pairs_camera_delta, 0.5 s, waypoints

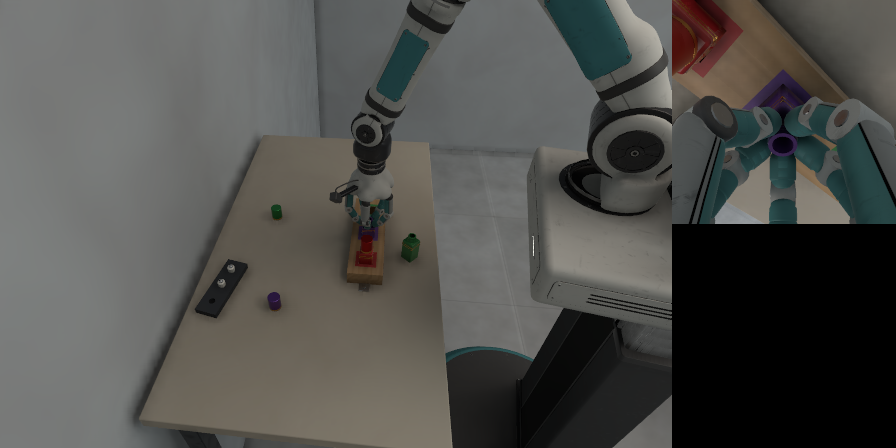R 78 -12 1019, 2 73 69, 27 -67 70, 15, tips 0 -17 146, 15 -6 146, 8 12 146, -9 12 145, -15 -5 146. Base. Camera 771, -2 -73 -68

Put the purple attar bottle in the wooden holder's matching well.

position x=-11 y=-19 z=-24 rotation rx=+0.0 ry=-3.2 rz=-3.1 grip=+13 thumb thumb_x=+0 thumb_y=-7 thumb_z=+0 index index_x=+7 index_y=-2 index_z=+0 middle middle_x=+5 middle_y=+7 middle_z=+0 ring ring_x=-4 ring_y=+6 ring_z=+0 little little_x=-7 little_y=-2 little_z=+0 | base forward=+0 left=+0 turn_left=+0.0
